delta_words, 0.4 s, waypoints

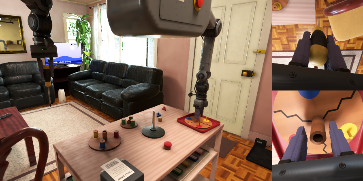R 434 473 1066, -1 100 0, 72 1 69, 41. L -384 128 715, -1 100 0, -85 -1 -53, 27. Base. Camera 1330, 0 27 96, 100 -1 0

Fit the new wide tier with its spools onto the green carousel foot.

R left 13 up 88 near 5 tipaway 0 L right 0 close 9 B500500500
